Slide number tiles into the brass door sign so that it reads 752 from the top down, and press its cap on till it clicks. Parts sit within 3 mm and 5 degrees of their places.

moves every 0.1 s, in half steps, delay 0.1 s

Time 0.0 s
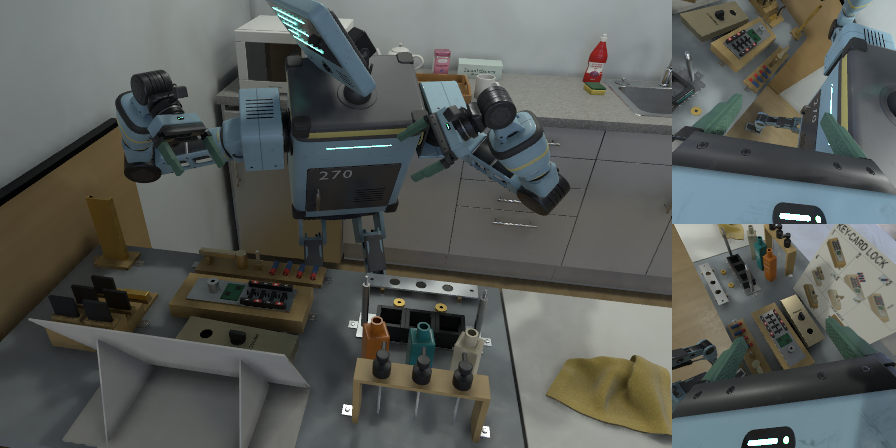C533 R431617490554564445446476419110e372644555 L543617504419558511482458589110e634645516

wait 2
L497498499503498501500
L492496497507496502500e502492499
L490496496510496503500e508486503
L486494493512494504500e510484504
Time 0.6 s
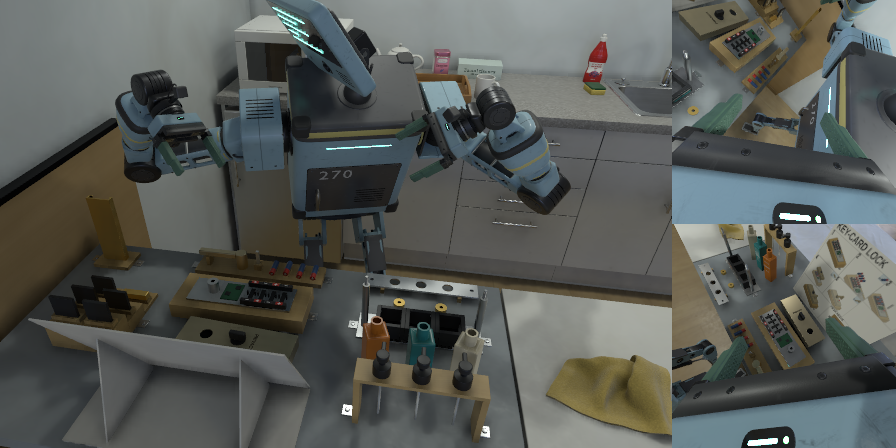C533 R431618490554564445446476419110e372645555 L542617504418557512481455587110e634645516

L483492490517490504500e510480503
L479490485521486505500e510476503
L477490481526482507500e514472507
L477488475529480508500e516468509
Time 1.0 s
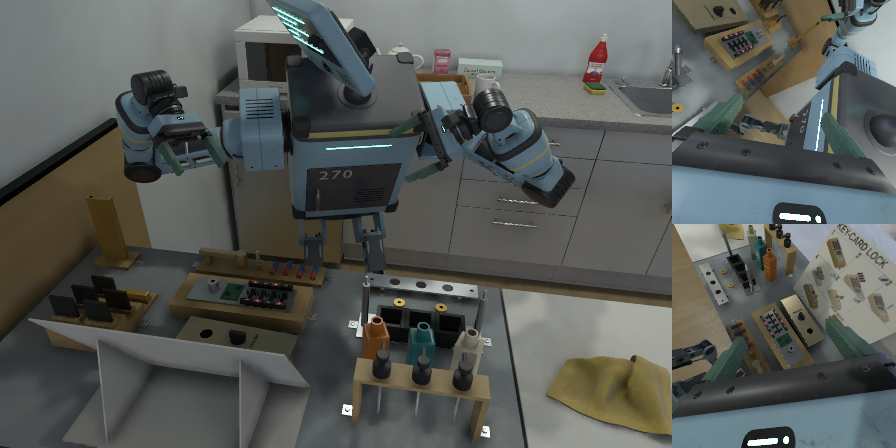C533 R431617490554564445446476419110e372644555 L538615501416552512476442578110e636640516

L479488468532476509500e517466510
L479488459535472512500e515464511
L485490450537468513500e519464516
L492490441538464515500e521462520
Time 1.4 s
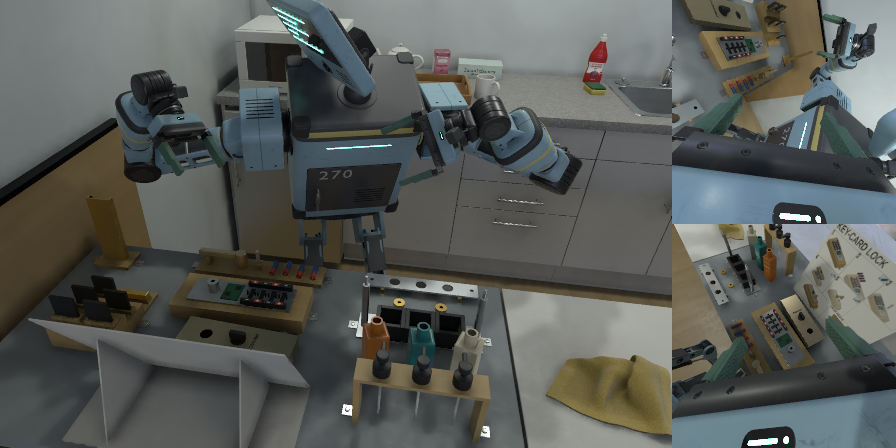C533 R431618490554564445446476419110e372644555 L533612494410543508468423555110e639633518

L498490430539460517500e522458523
L509492419540456519500e520462524
L522492409541452522500e523460530
L538494401540448525500e524464533
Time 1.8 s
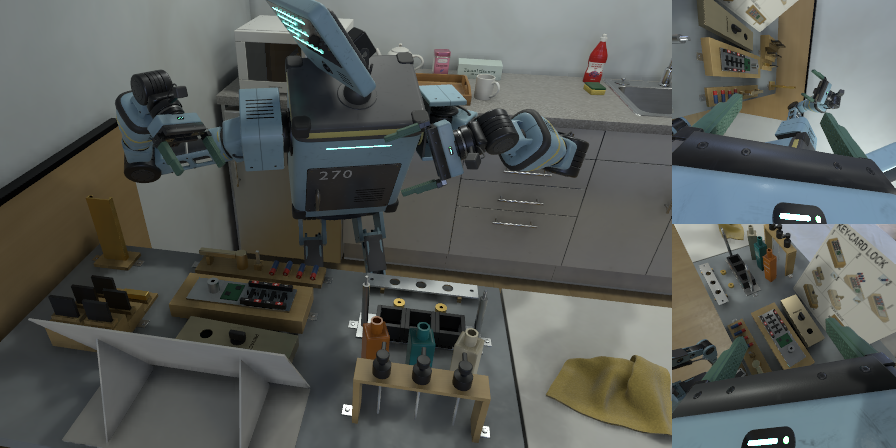C533 R431617490554564445446476419110e372644555 L534610477405531491468407518110e643625523

L556494396536446526500e522466534
L572496394535444529500e523466536
L590494396530444533500e521470537
Re500498504 L606496398527442536500e520474539
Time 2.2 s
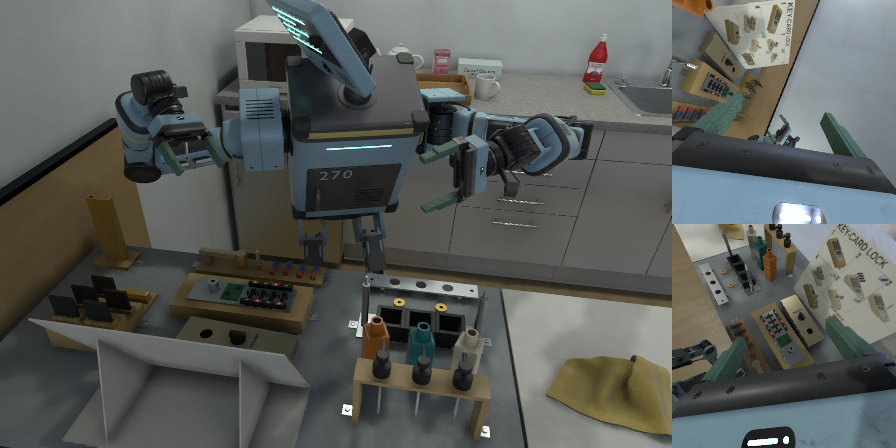C533 R431618490554564445446476419110e372645555 L547609454410518459490402481110e648617530

L623496404524442538500e519474542
L638500413521442537500
L647498427517444536500
L652502440511446539500
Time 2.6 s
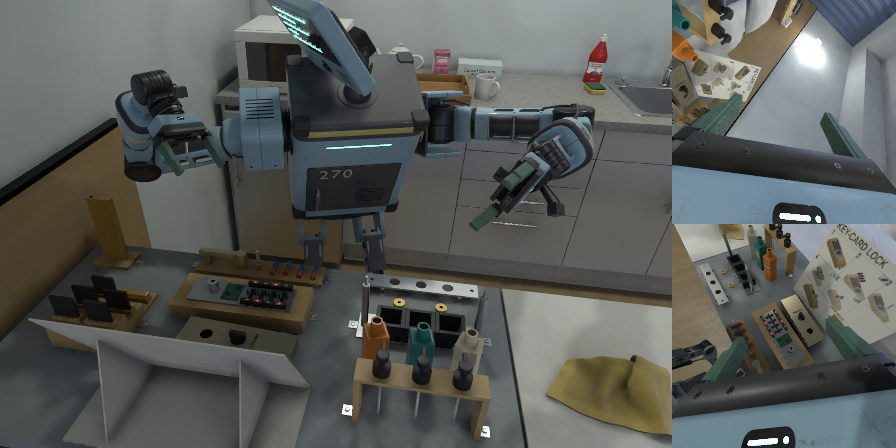C533 R431617490554564445446476419110e372644555 L575608434432505427529410468110e652612539

L656502453508448538500
L655504467505452535500
L648504478502454532500e510496530
L639508488499458530500e507490529
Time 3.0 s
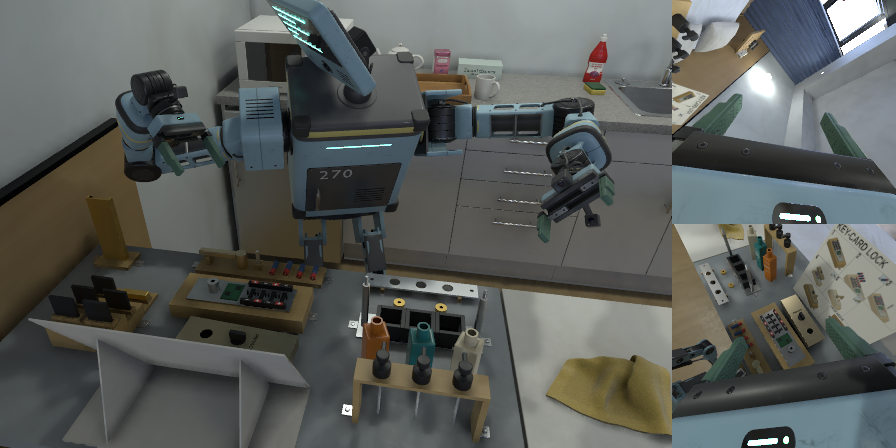C533 R431618490554564445446476419110e372644555 L608609424464495407563425480110e656611547

L624504498498464527500e507492528
L612506505496468523500e506500521
L595506507497472519500e506500519
L577508510495476515500e503498514
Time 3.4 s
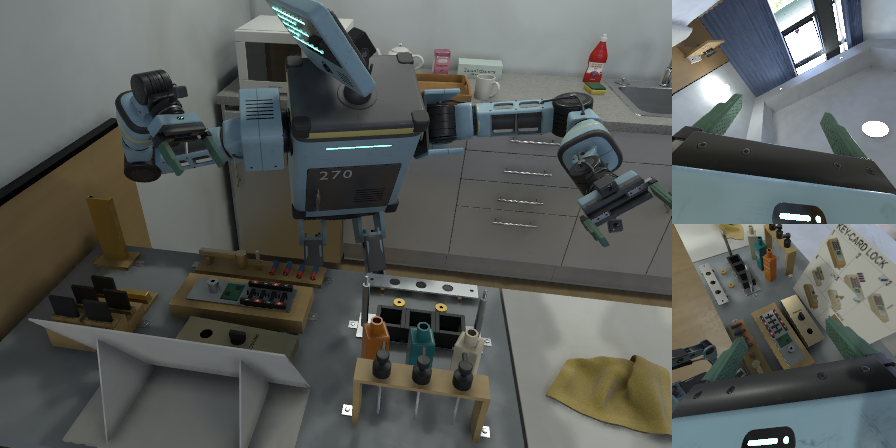C533 R431617490554564445446476419110e372644555 L635610424492488401579438500110e657610553

L559506509496482512500e503500514
L540504508499488509500e502498510
L523502504500494504500
hold
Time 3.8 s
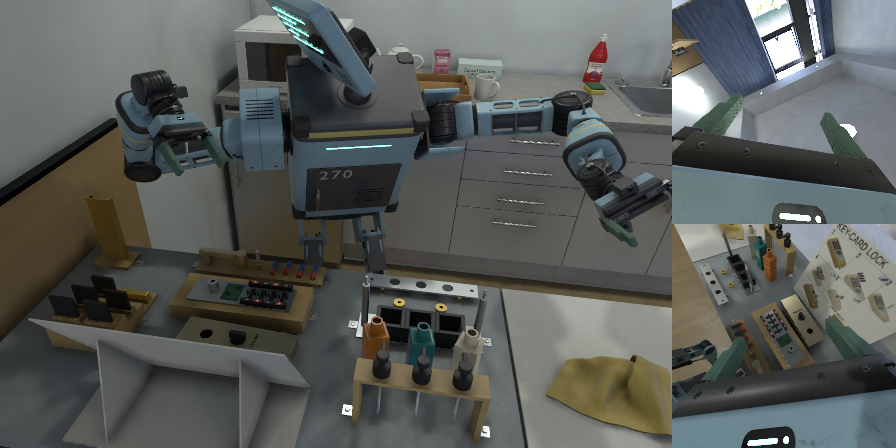C533 R431618490554564445446476419110e372644555 L647611426504487401583445511110e658610556

hold
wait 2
B500500499
B500500493
B499500482
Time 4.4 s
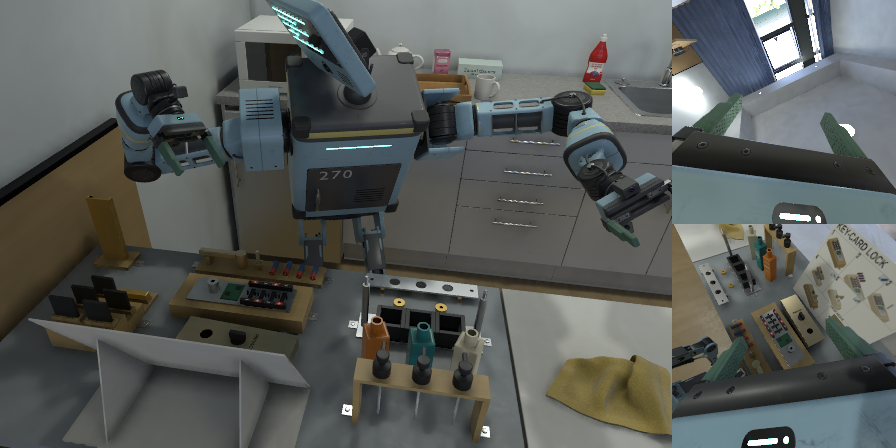C533 R431617490554564445446476419110e372644556 L647611426504486401583445511110e658610555

B498500468
B498500455
B498500444
B497500436
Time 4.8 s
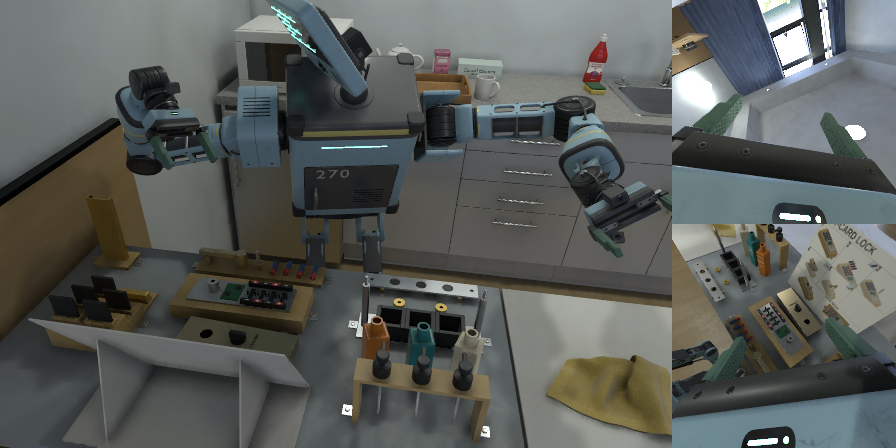C533 R423617498549564441439476424110e370644568 L632611415496486401584445504110e655610544

B497500431
L501500502 B497501427
B496501425
B496500426
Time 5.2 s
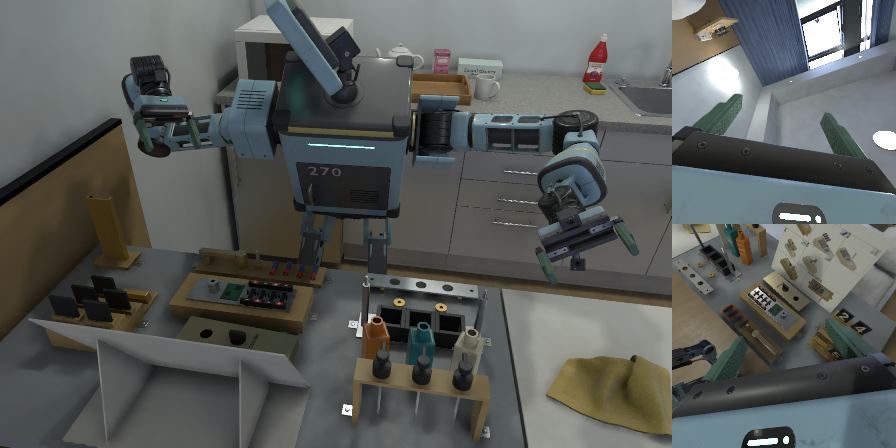C533 R407618520535564432425476439110e370644600 L595611396475486404583445487110e644610517

B497500431
B498500437
B498500446
B498500457
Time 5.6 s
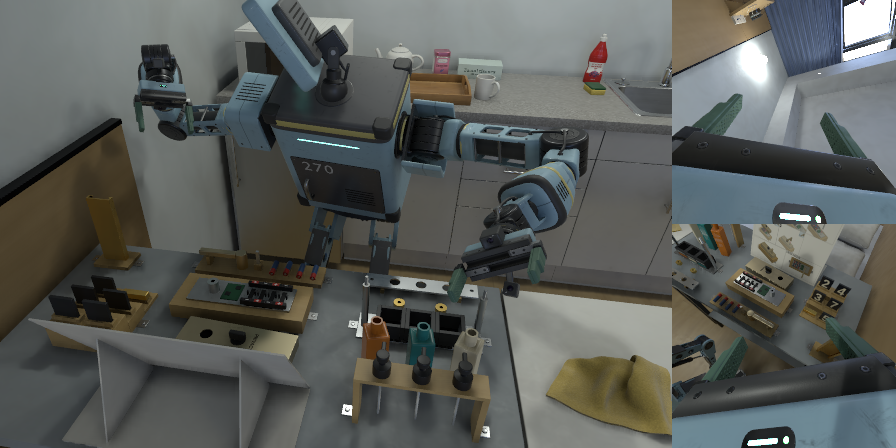C533 R396618546520564426413476456110e377644631 L553611384456486411578445469110e627610492

B498500469
B499500482
hold
hold
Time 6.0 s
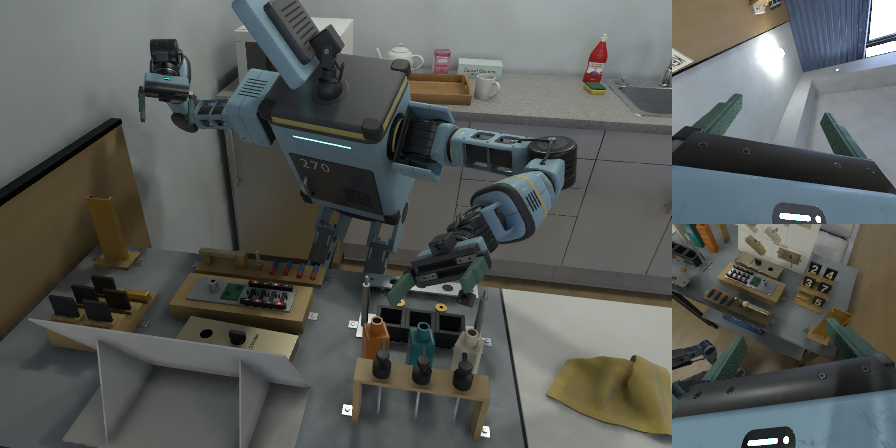C533 R393617558513564424409476465110e382644645 L533611382447486416575445462110e617610482

hold
hold
hold
hold
hold
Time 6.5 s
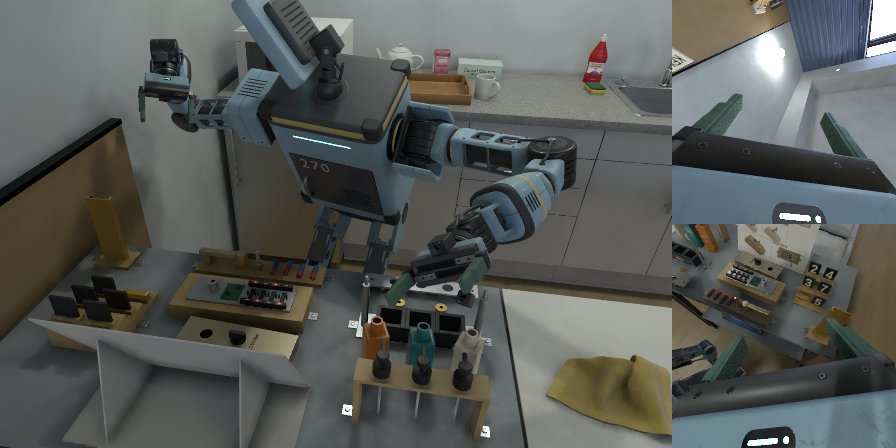C533 R393618558513564424409476465110e382644645 L534611382447486416575445462110e617610482

B500499494
B501498483
B501497468
B501495455
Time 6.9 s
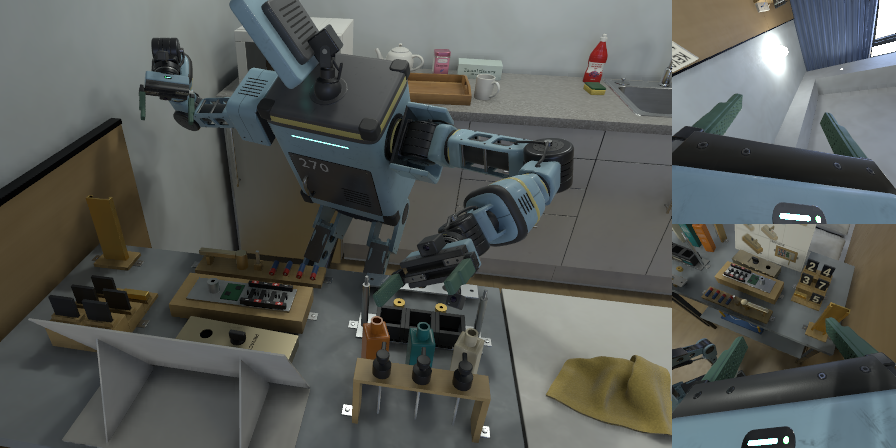C533 R392617562510564424408476468110e383644648 L526611381444486418573445459110e614610480

B502494444
B502493435
B502493429
B502492427
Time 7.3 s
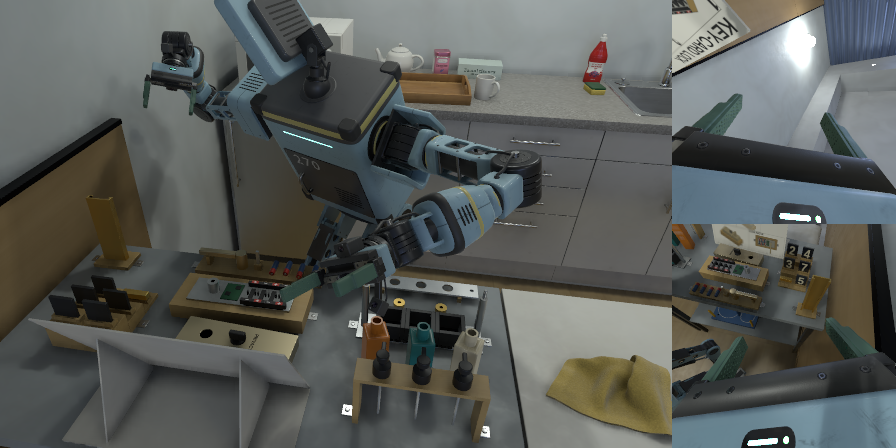C533 R386618585496564423404476485110e392644669 L486611383430486429565445447110e593610465

B502492428
B502493432
B501494439
B501494449
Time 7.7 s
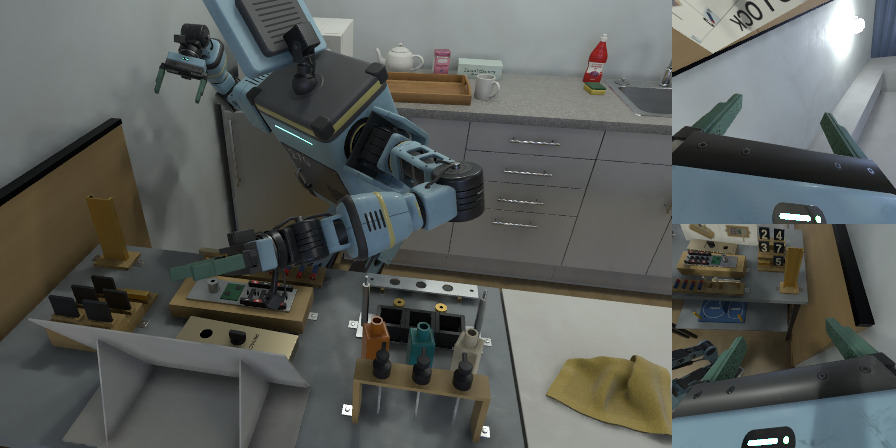C533 R386618616479564426403476508110e414644699 L436611396416486448551445433110e555610450

B501495460
B501497474
B501499487
hold
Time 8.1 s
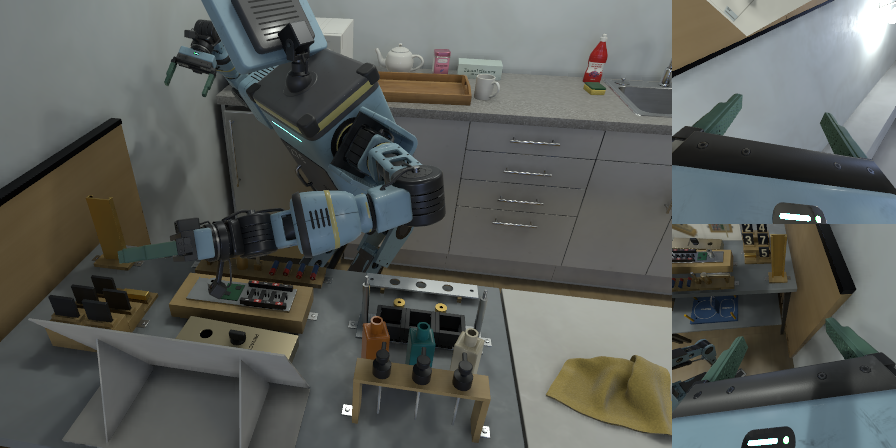C533 R387618627472564428404476516110e422644707 L418611404412486455545445429110e542610448

hold
hold
hold
hold
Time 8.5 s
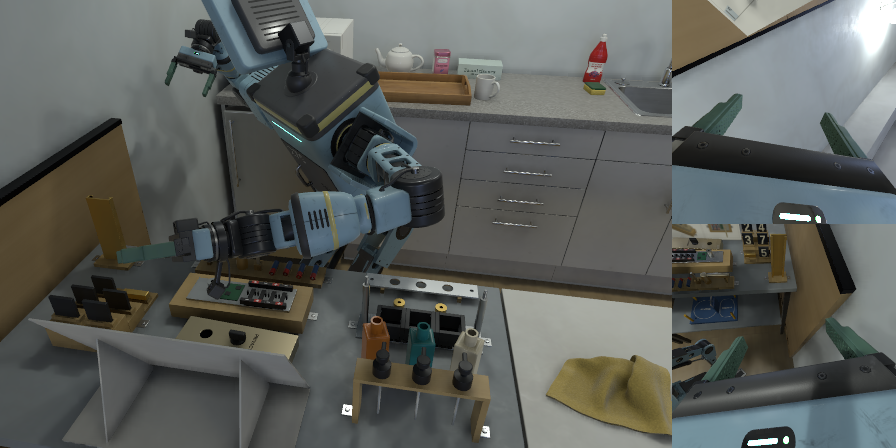C533 R387618627472564429404476516110e422644707 L418611404412486455545445429110e541610447

hold
hold
Le501516497
Le505530496
Le500528496
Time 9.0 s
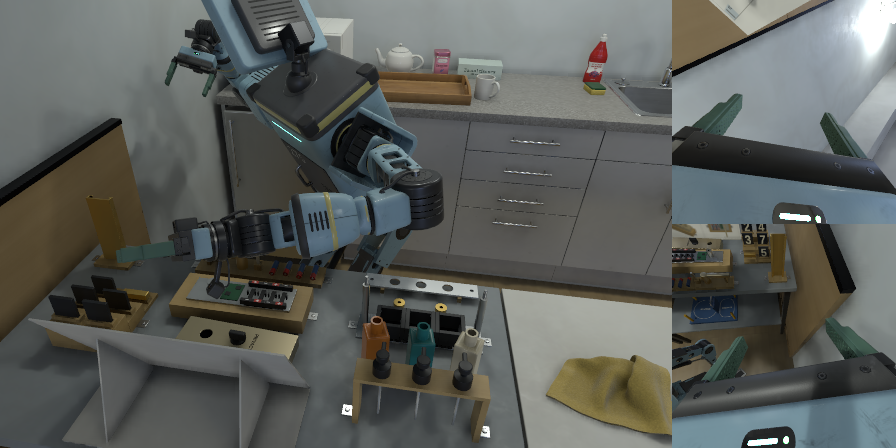C533 R387618627472564429404476516110e423644708 L418611404412487455544445429110e542613447

Le503526497
Le503526497
Le501520497
Re500500500 Le501522497
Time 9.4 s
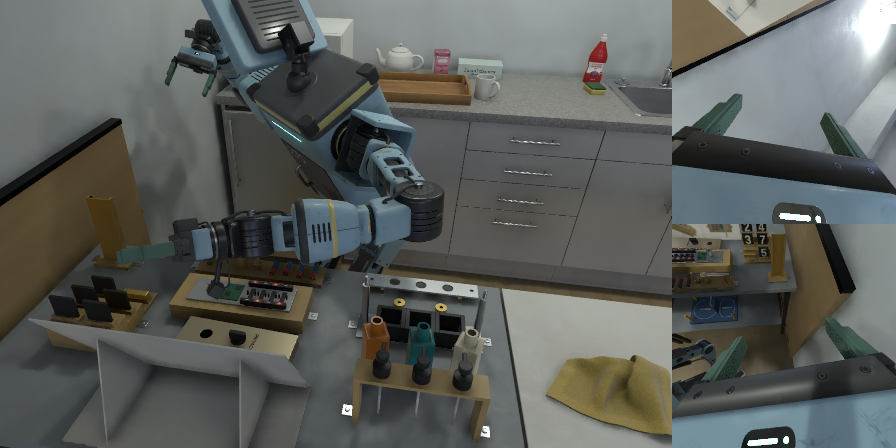C533 R387617627472564429404476516110e423644708 L418611404412487455544446429110e542617446

Le500522500
Re497500497 L500500500e499522498
Le500520500
Le503522501
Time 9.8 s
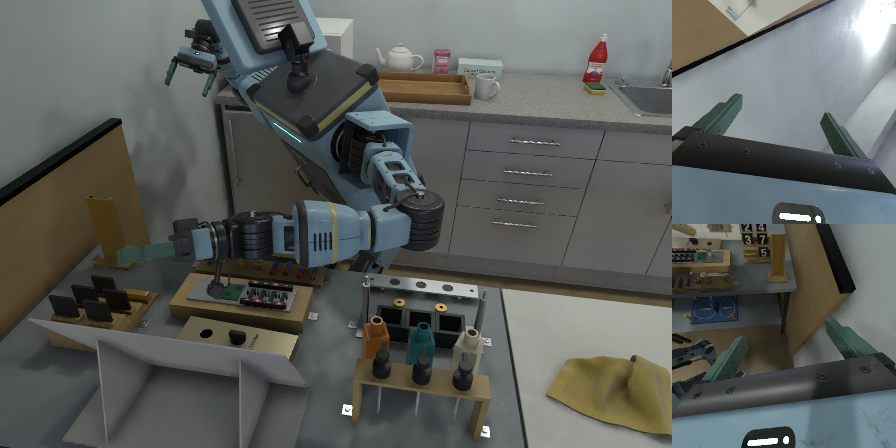C533 R387617627472564428404476516110e422644707 L418611404412486455545446429110e542622446

Le500524500
Le496524500
hold
Le496518500
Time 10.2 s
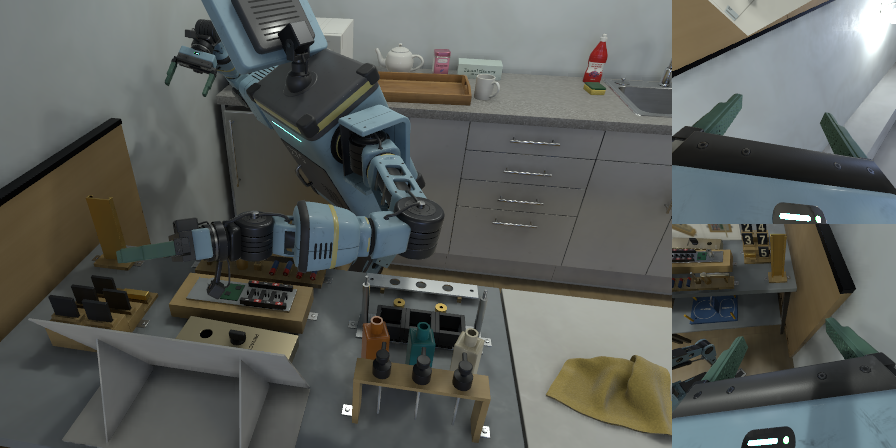C533 R387617627472564429404476516110e422645707 L418611404412487455544446429110e542627446

Le498526501
L498500501e494526500
Le496524501
L500500500e496524501
